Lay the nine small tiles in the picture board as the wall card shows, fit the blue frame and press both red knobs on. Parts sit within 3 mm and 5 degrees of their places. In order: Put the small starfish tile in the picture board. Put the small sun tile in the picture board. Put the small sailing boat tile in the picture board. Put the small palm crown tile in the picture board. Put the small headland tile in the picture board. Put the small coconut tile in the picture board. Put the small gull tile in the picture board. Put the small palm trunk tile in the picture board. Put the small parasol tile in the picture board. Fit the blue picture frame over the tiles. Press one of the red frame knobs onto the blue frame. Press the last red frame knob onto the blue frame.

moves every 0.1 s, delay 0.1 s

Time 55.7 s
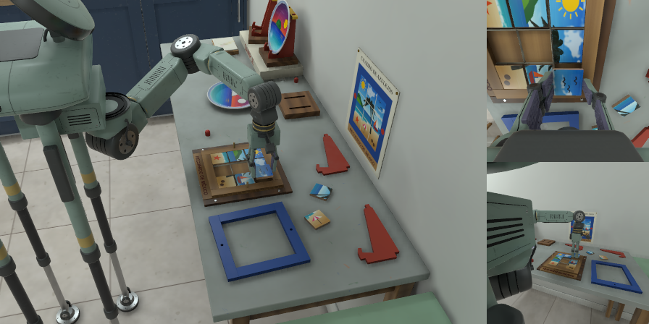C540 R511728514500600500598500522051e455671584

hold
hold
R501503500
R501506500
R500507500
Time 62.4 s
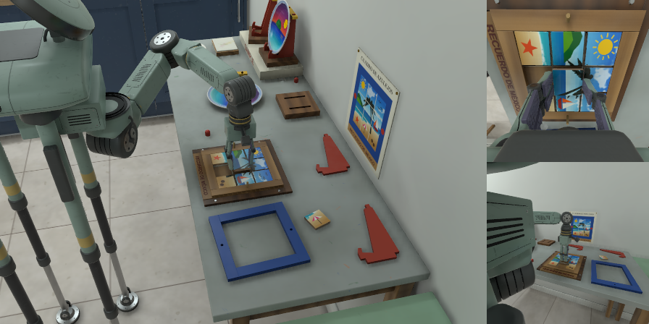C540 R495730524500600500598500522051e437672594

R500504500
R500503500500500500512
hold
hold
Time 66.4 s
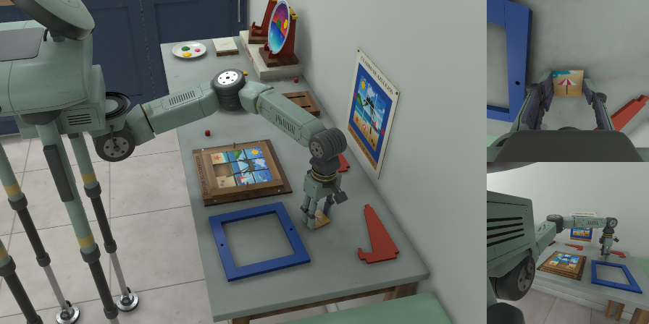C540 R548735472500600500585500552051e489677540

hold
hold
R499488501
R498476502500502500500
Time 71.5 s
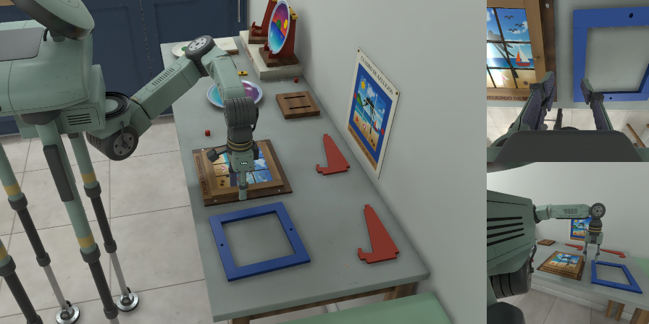C540 R498719474500600500525500403046e475667560

R520503445500499499500
R521505443500498499500
R521508444
R520511447499499499500
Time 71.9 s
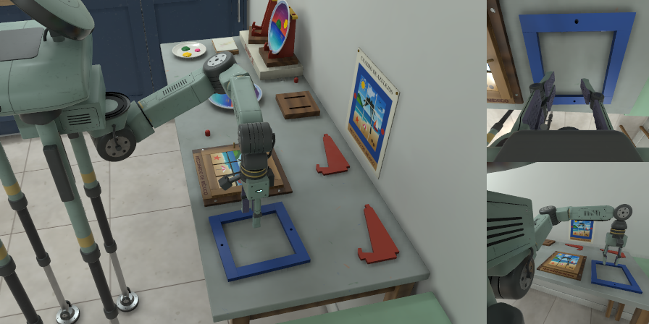C540 R507721449499600501526501404046e486667536

R516514456
R513516465
R509513478
R505510489
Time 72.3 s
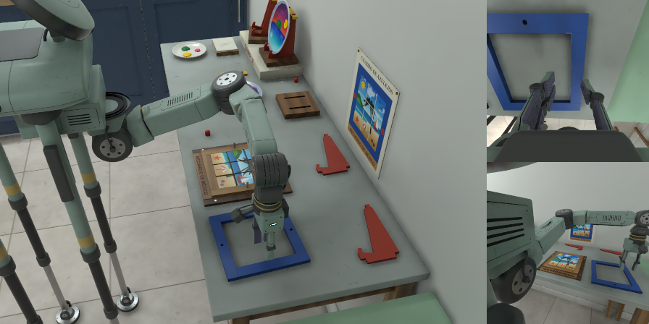C540 R512726434500600501527501404046e490670520

R503506496
hold
R500500501500499500500
hold
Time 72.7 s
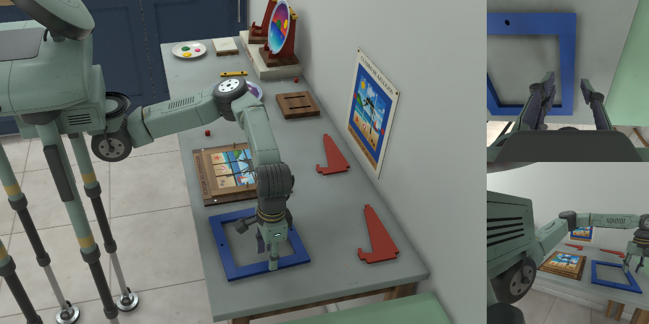C540 R513728432500600500527500404046e491671519

hold
R500508500
R500516500
R500517500
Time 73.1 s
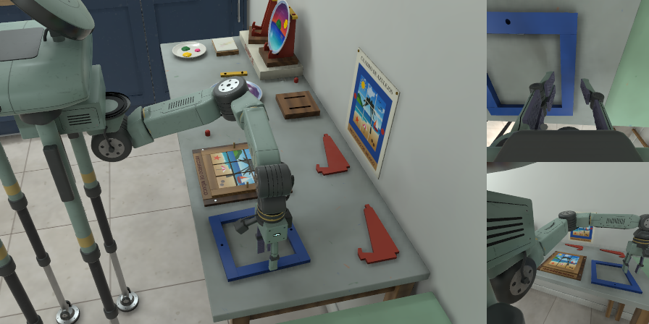C540 R512730432500600500528500404046e491673520

R500513500
R500509500
R500506500500500500472
hold
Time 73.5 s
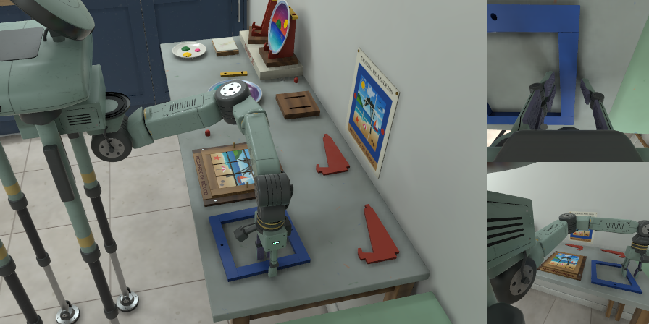C540 R513735432500600500528500404046e492675520

R499500500
hold
hold
hold
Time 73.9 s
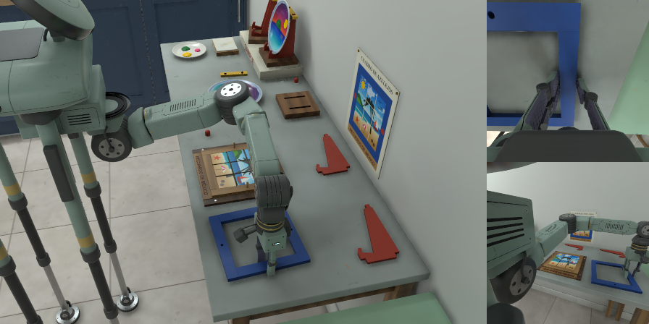C540 R512735432500600500528500404028e492675520

hold
hold
R500488500
R500476502
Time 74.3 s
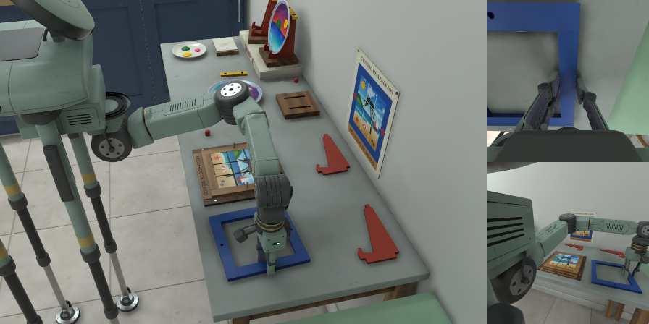C540 R512734432500600500528500404027e492674520

R500467510500496500500
R501466519500491500500
R502475530500486500500
R502488539501483501500
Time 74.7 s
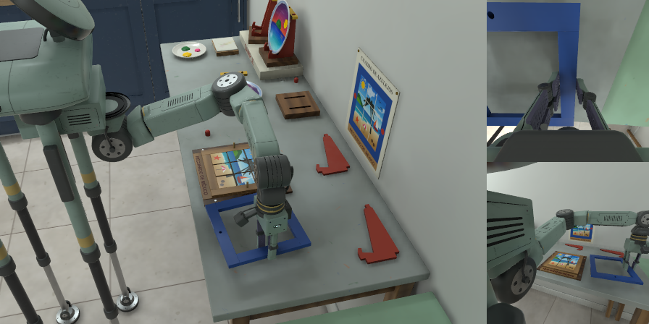C540 R513721440501600499540499408027e488667527

R502494543501482501500
R502496543501481501500
R502496543501481500500e490505536
R502496544501481500500e490510536
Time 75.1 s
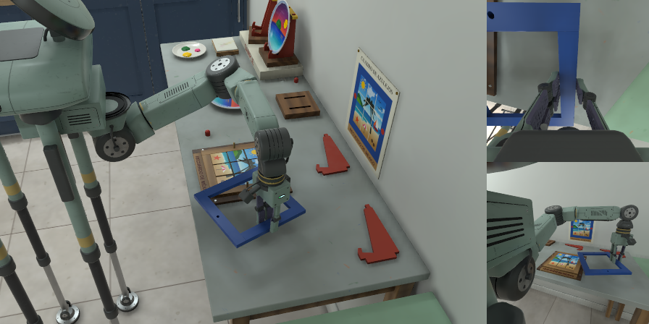C540 R514719456501600500561499421027e484666544

R503498544500481501500e485503535
R502498543500481501500e482496532
R502498543501480501500
R502499543501481501500
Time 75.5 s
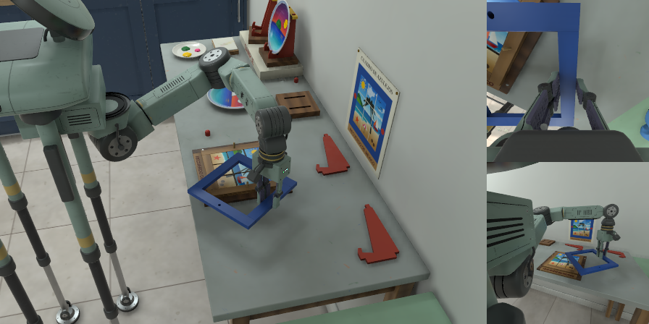C540 R515718476501600499582499442027e476666560

R503501544501481501500
R502501543501481500500
R502501543501480500500
R502502543500481501500
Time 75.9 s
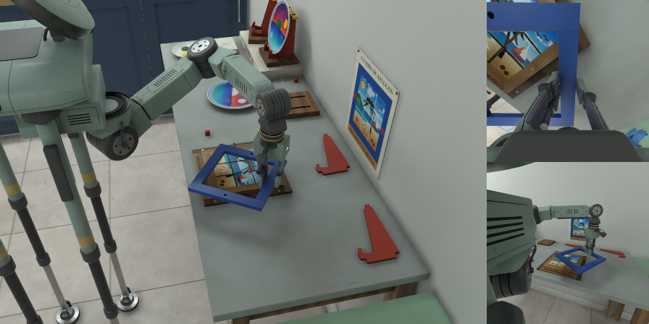C540 R516718495501600500595499469027e466666572

R502503542500482501500
R502504543501481501500
R502505542501481501500
R502506540500482500500
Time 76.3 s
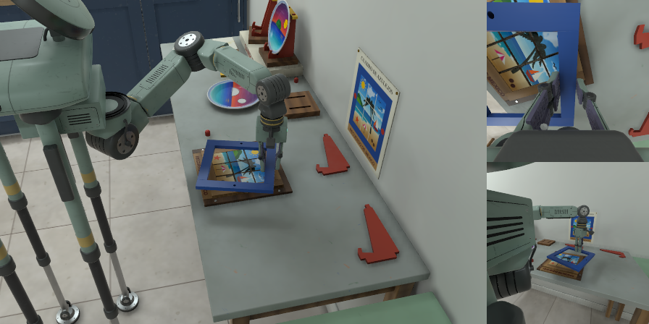C540 R517720514500600500600500498027e455666582

R502508535500484500500
R501508527500488500500
R501506517501493501500
R500504509501496501500
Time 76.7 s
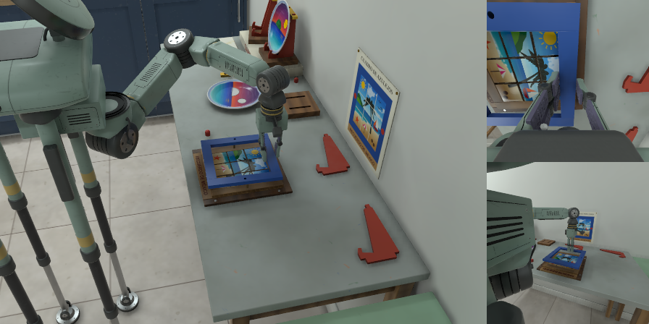C540 R517723528501600500598499520027e449668587

R500502503
R500500501
hold
hold
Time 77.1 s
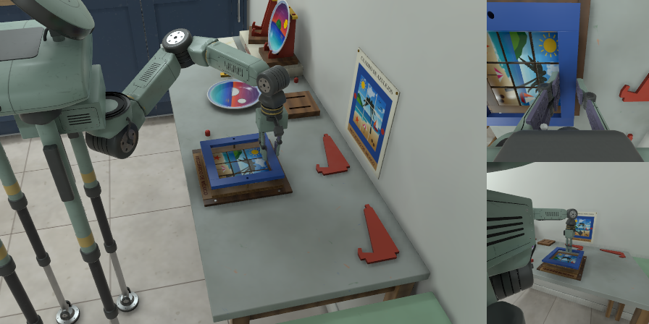C540 R518724529500600500598500522027e448668587

R500501500
R500502500
R500503499
R500504499
R500504500
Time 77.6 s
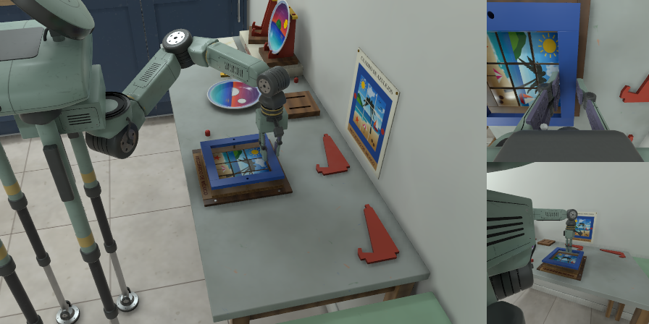C540 R518725529500600500598500522027e449668587

R500503500
hold
R500500500
hold
